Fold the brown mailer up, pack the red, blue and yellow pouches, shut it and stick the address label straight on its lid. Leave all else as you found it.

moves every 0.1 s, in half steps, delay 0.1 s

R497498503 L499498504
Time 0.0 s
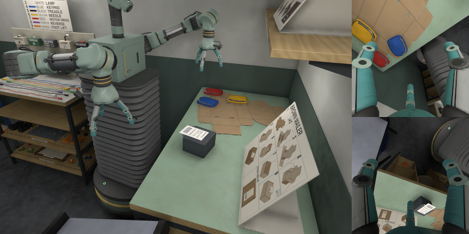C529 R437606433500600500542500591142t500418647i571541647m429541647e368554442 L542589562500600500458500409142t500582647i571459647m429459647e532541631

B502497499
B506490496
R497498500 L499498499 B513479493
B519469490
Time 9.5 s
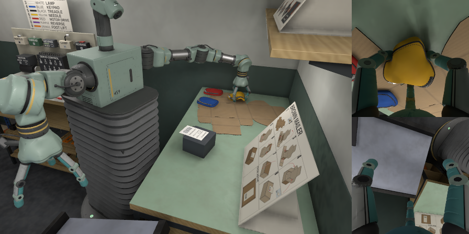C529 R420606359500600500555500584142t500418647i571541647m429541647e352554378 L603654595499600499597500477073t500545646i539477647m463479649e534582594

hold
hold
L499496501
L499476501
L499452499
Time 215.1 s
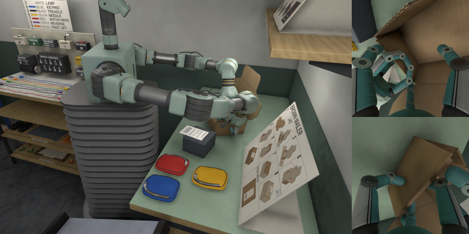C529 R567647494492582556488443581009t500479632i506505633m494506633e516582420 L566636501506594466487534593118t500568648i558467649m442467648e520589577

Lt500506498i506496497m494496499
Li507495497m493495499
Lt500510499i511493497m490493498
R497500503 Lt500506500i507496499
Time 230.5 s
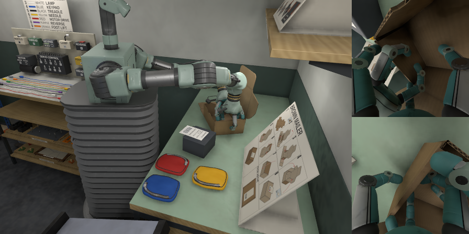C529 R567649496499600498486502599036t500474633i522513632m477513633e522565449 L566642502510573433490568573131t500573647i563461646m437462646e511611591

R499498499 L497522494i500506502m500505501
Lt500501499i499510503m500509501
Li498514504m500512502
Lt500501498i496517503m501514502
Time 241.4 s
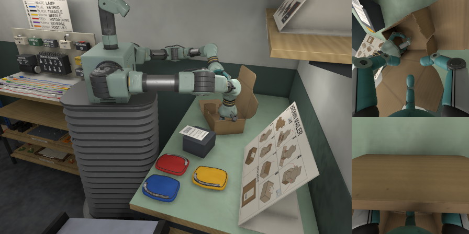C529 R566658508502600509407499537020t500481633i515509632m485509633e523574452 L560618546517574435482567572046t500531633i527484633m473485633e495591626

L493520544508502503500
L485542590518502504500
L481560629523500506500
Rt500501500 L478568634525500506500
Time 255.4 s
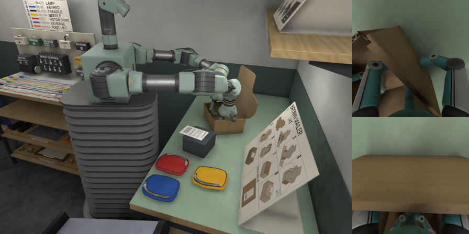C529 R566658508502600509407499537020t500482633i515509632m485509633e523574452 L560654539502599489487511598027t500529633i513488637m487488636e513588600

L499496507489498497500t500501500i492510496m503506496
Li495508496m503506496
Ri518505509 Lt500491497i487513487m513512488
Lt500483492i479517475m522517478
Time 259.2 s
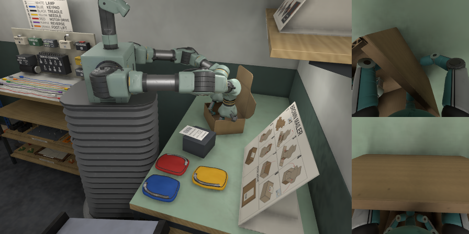C529 R566658508502600509407499537020t500482633i516509633m485509633e523574452 L560655541501600496487504599039t500530633i523487633m477487633e515586597

L499496499t500502500i504498500m496498500
L499478499t500508504i511493508m489493508
L500454497t500512509i511493510m488493510
L500436497i508495508
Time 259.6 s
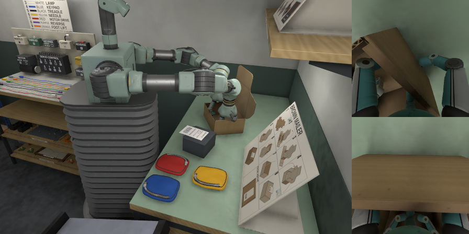C529 R566658508502600509407499537020t500482633i516509633m485509633e523574452 L560654541501600496487504599045t500530634i527485635m474485635e515586597

L499428496
L497430500t500504503
L497432503t500501501
L496444516503500500500t500500499
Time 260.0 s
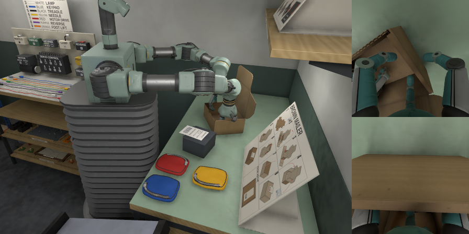C529 R566658508502600509407499537020t500482633i516509633m485509633e523574452 L560641541501600496487504599065t500540644i535480642m465480642e515577598

L496458527504500501500t500500499
L496470538506500500500
L494476540504500501500
L496484530504500501500
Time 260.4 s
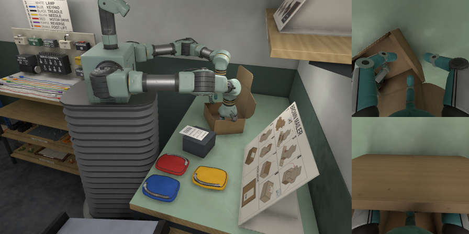C529 R566658508502600509407499537020t500482633i516509633m485509633e523574452 L559635545501600498487502599065t500540642i535480642m465480643e514573600

L496492516
hold
Ri512506509
hold
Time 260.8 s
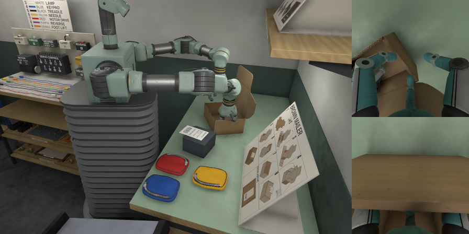C529 R566658508502600509407499537020t500482633i516509633m485509633e523574452 L559633549500600500487500599065t500540642i535480642m465480643e513571603

hold
L499508496
L500518494
Ri512506508 L500526494
L500526497
L499528499
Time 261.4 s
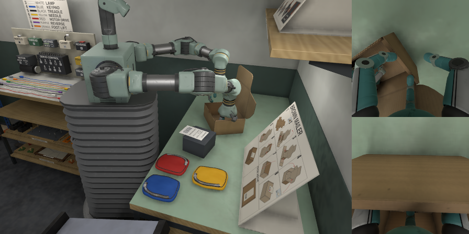C529 R566658508502600509407499537020t500482633i516509633m485509633e523574452 L559635548500600500487500599064t500540642i535480642m465480642e513573602

L499534499
L499532501
Li499498503
Lm500498502
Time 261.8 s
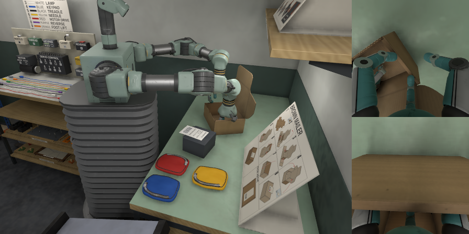C529 R565658508502600509407499537019t500482633i515509633m485509633e523574452 L559636548501600498487502599064t500540643i536482640m465481641e513574602

Ri513506508 Li499497504m500497503
hold
R497512497t500497500i516508508m497502500 Li499496504
R497486497t500488500i525513506m490506500 Li499496504m500496503
R496452499t500484504i537520510m483510507
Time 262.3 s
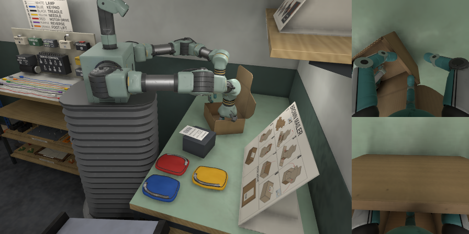C529 R565658508502600509407499537020t500481633i515509633m484509633e523574452 L559636548501600498487502599064t500540643i536481641m465481641e513574602

R494422497500502500500t500484509i541523510m483509510e496440490 Li499495504m500496503
R494404500t500489508i523514505 Li498495505
R496402499500506500500i494498501 L496532501m498496504
R497408494501514501500t500497502i483491499m499501501 Lm498495504
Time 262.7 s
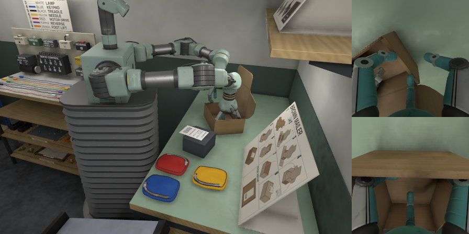C529 R565646508503600509407499537078t500462641i555531644m465519642e522563450 L559636548501600498487502599064t500540643i536481642m466481642e513574603

R501428482499538504500t500499500i483491499 Li498494504
R504450465496564504500t500499500i490495499
R507470453494586506500 Li499494503
R507480448494594506500t500499500 Lm498494502
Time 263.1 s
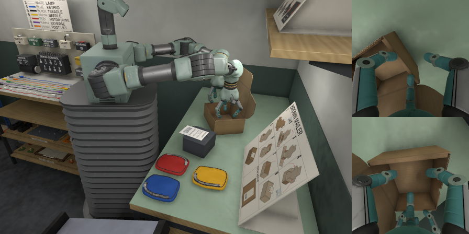C529 R565635505503600507416498554066t500460642i537522643m465520643e521557448 L559636548501600498487503599064t500540643i535481643m466481643e513574603

R507486445493598507500 Li499493503
R507488445493596507500
R507496451494582506500 Lm497494502
R507506459496564504500 Li499493503
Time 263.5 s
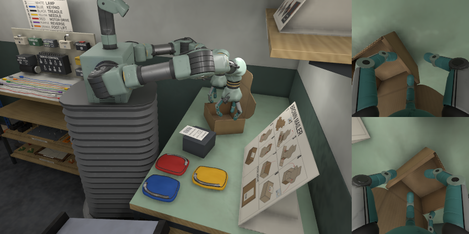C529 R566632495502600501465499593065t500459642i536521643m465520643e520553443 L559636548501600498487503599064t500540643i535481642m466481643e513574603

R506510472497540503500 Lm497494502
Li499492503
hold
Lm497493502
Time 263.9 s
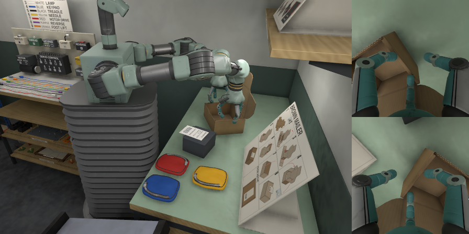C529 R567633490500600500487500599065t500459642i535521643m465520643e520554442 L559636548501600498487502599064t500540643i535481642m465480642e513574603

R500500500
R500502500
R500510500 Li500492503
R500518500
R500524500
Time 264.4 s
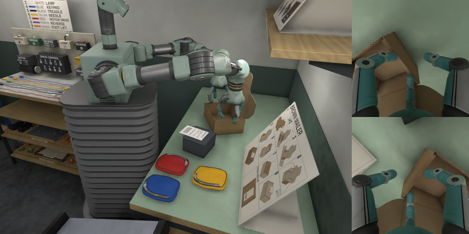C529 R567633490500600500487500599065t500459642i535521643m465520643e520554442 L559636548500600498487502599064t500540643i535480642m465480642e513574603

R500524500
R500524500 Lm496493503
R501530499i499500500
R501532496
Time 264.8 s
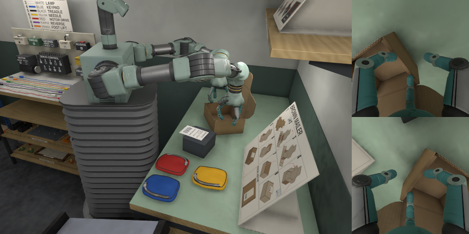C529 R566636491501600500487500599065t500459642i536520641m465519642e520556442 L559636548501600498487502599065t500540643i534479642m465479642e513574603

Ri499501502
Rm500502502
Rm500503502 Li501493504
Ri498502503 Li502493504m497494503
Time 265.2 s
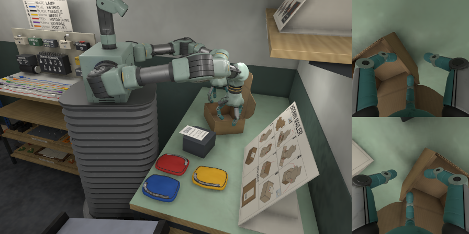C529 R567636491501600501487499599065t500460642i536519640m465519641e520557442 L559636548501600498487502599065t500540643i534479642m464479642e513574602

Ri498502504m499503503 L500532500
R500532494 L499518499m497495502
R500538494m499504503 L499500499
R500542494i497502504 L500482497i503493503
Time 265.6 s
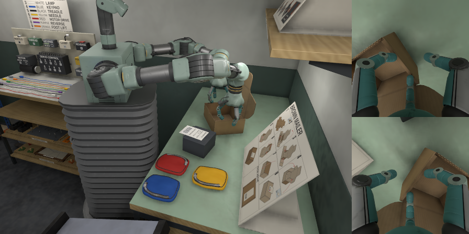C529 R567636491500600502487499599065t500460642i537519641m466519641e520557442 L558635548500600498487502599065t500540643i533478643m464478643e513574602

R499546493i497503504 L501466493m498496501
L501454484i503498500m501502499
R497546492i495504504m497505503 L502452479i500505498m502504499
Ri495504505m497506504 L503466480i499506497m502504498
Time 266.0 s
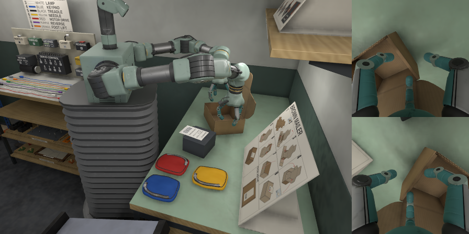C529 R567636491500600502487498599065t500459642i537519641m466519641e520557442 L559629547501600500487500599069t500540643i536475645m463477644e514569601

Ri495504505m497506504 Li499505498m502503499
Ri495504505
Ri494504505m497506504
Rm496506504
Ri494505504m496507504
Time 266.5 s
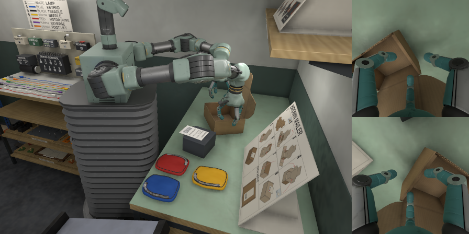C529 R567636491500600502487498599065t500459642i536519642m466519642e520557442 L559627545500600500487500599065t500540643i536479643m465480643e514568599

Ri494505504
hold
Rm496507504 L506502500
Ri493505504m495507504
Rm495508504
Ri493506504
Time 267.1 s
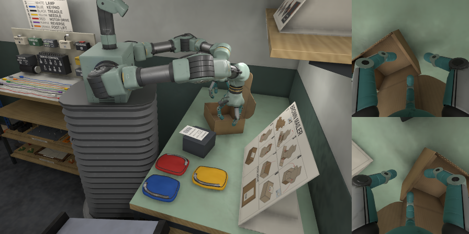C529 R567636491500600503487497599065t500459642i536520642m466520642e520557441 L559627545500600500487500599065t500540643i536479643m465480643e514568599

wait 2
R500536494 L500524508
R499526493m494508504 L499544518
R497516494i493505503 L497556520
R492510494 L496548513500502500500
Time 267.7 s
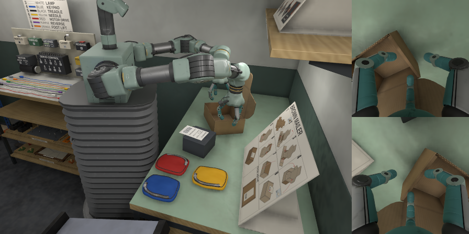C529 R567635490499600502487498599066t500459642i535522644m465522644e520556441 L559633548500600500487500599065t500540643i536479643m465480643e514571601

R475510494496506499500m494506502 L490530504500506500500
R458510494496512499500i494502501m495505501 L483512500500512500500
R445512493497516500500 L477510497500516500500
R438512494497518500500i502501501m502501500 L475508497501518501500
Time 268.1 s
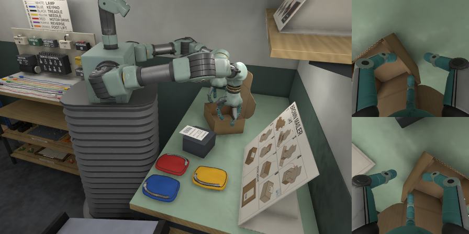C529 R563635489501600501491499600067t500459642i526523644m457526645e519555439 L558636548501600499491501600065t500540643i533479642m463481642e513573603

R436510493499518501500i506499499m507498499 L473508496501518501500i503501501
R439500493499518501500i507497498m506495499 L473508496501518501500i504501502m503498501
R442498493499518501500i506497498m506494498 L476508496503518500500i504501502
R443498494499518501500m505494498 L477506497503520500500
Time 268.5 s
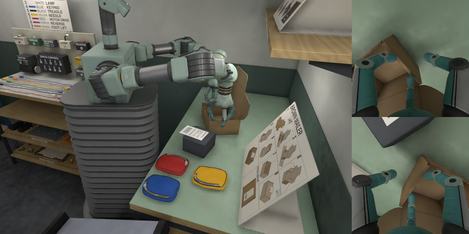C529 R552637488501600500503500600068t500459642i533522643m463525644e517552432 L554636547501600499503501600065t500540643i534479642m465479643e512573605

R443498494499518501500i502498499m504494498e492488483 L477506497503520500500i503502501
R442498496500518500500m503494499e492488483 L476508496501518501500i504502501
R442498496500518500500m502493499e492490483 L475508494501518501500i505503501
R445498496500518500500m502493499e493494484 L476508496501516501500m502502500
